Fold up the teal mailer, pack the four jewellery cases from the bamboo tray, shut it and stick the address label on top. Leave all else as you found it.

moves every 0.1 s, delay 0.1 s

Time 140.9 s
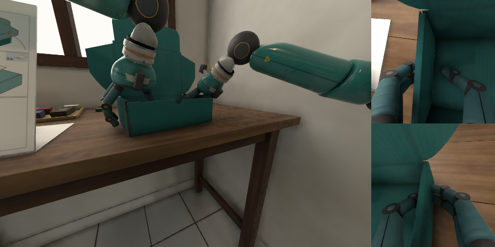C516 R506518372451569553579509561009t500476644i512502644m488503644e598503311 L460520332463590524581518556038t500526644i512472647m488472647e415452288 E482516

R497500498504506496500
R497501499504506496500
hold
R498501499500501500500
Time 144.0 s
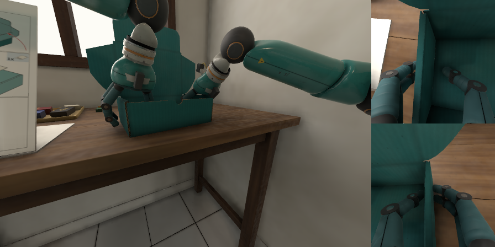C516 R505518371461568562585500553014t500476644i512506645m488507645e594504313 L460520332463590524581518556038t500527644i512472647m488472647e415452288 E482516

R496505501489499494500t500500501i500500501m500501501
R496506501487499492500t500505500i500496499m500496499
R496506500487499492500t500512497i500490496m500490496
R496504500492499495500t500513496i500487494m500487494
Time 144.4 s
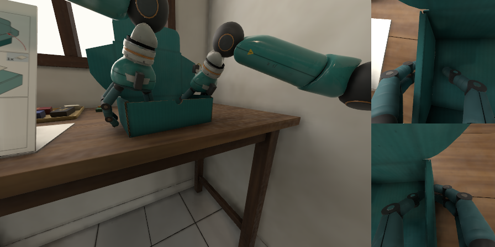C516 R505519371467580551584500554014t500477644i512508646m488508646e590500317 L460520332463590524581519556038t500527644i512472647m488472647e415452288 E482516

Rt500507498i500491496m500491496
R497503499498499500500t500507498i500489495m500489495
Rt500517493i500482491m500482491
Rt500525488i500476486m500476486
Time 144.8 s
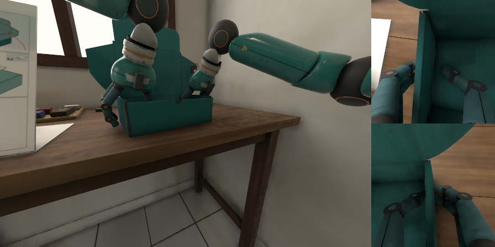C516 R505519371469583547584501554010t500480644i512507646m488507646e587499319 L460520332463590524581519556038t500527644i512472647m488472647e415452288 E482516

Rm500476486
R496502498500499501500t500524488i500475487m500474486
R497500497501498505500i500475487
R497499497503496508500
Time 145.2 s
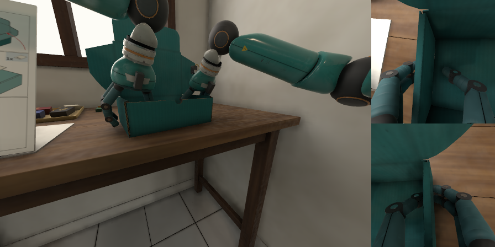C516 R505520372469582548584501554004t500484643i512505645m488505645e587499319 L460520332463590524581519556038t500527644i512472647m488472647e415452288 E482516

R496498497505496509500
R496496496507497508500
R495495496507498508500e510511489
R495495496507499507500
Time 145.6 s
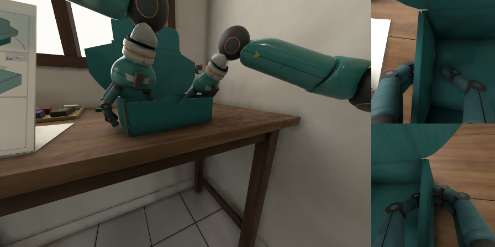C516 R505519371459574553582504557004t500483643i512504646m488504645e593501315 L460520332463590524581519556037t500526644i512472647m488472647e415452288 E482516

R495496496505500504500
R494496497504501502500 Lt500521504
R494498497503502501500
R495500497503502500500
